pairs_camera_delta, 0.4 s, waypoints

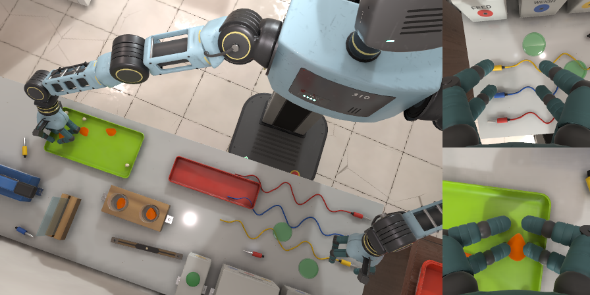R -515 -23 1144, -11 66 74, -98 -19 2, 10, tips 19 -13 108, 19 13 108, -19 15 109, -19 -14 109. L 334 297 954, -17 52 84, -91 -40 7, 53, tips 18 35 131, 19 -34 131, -19 -34 131, -19 35 131. Base. Camera 1136, 1 -20 -98

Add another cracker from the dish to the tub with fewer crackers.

R: position x=+8 y=-9 z=-33 rotation rx=+0.1 ry=+0.0 rz=+0.0 thumb thumb_x=+0 thumb_y=+0 thumb_z=+0 index index_x=+0 index_y=+0 index_z=+0 middle middle_x=+0 middle_y=-3 middle_z=-2 ring ring_x=+0 ring_y=+2 ring_z=-1 | L: position x=+0 y=+0 z=+0 rotation rx=+0.0 ry=-0.1 rz=+0.0 grip=+1 thumb thumb_x=+0 thumb_y=+0 thumb_z=+0 index index_x=+0 index_y=-1 index_z=+0 middle middle_x=+0 middle_y=+0 middle_z=+0 ring ring_x=+0 ring_y=+1 ring_z=+0 | base forward=+0 left=+0 turn_left=+0.0
